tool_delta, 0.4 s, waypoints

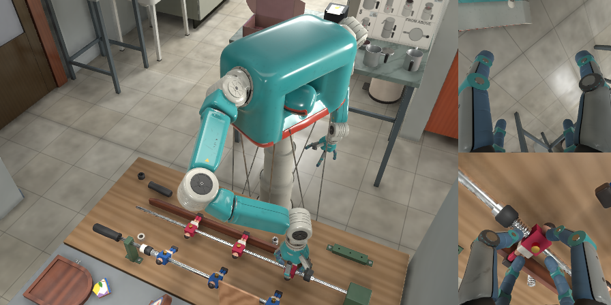R 174 1139 659, 0 100 0, -90 0 43, 45, tips 0 -29 123, 29 0 123, 0 29 123, -29 0 123. L 430 1444 1453, -20 94 26, -93 -27 24, 126, tips 0 73 123, 73 0 123, 0 -73 123, -73 0 123. Base. Camera 2032, -1 70 71, 100 1 0

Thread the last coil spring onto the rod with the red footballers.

R462448472510524514500t500500500i500500499m500500500r499500499 L500500500
